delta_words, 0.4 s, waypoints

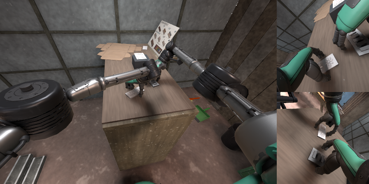R 101 392 535, -3 100 5, -91 -1 -41, 73, tips 14 2 124, 23 90 126, 6 90 125, -10 40 66, -21 39 60. L -1 391 437, -1 100 2, 65 2 -76, 72, tips 15 -3 125, 24 -90 126, 6 -90 125, -10 -40 66, -21 -39 60. Base. Head -17 36. Camera 418, 3 68 74, 100 -4 0

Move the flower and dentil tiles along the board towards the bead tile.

R right 1 down 9 away 1 tipaway 0 close 9t501507500i500495500m500494500r500500500l500500500 L right 1 down 4 away 2 tipaway 0 close 7t500496500i500504500m500506500r500500500l500500500
